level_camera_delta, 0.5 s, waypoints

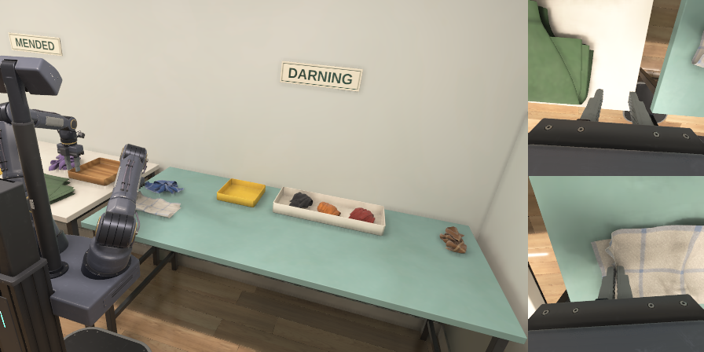R -610 837 1537, -1 100 1, 96 1 -28, 4. L -883 679 1510, 0 100 0, 96 0 -27, 40. Base. Camera 861, 3 40 92, 100 -8 0

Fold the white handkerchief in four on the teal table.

R511470496500499505501 L500500500 B500500500
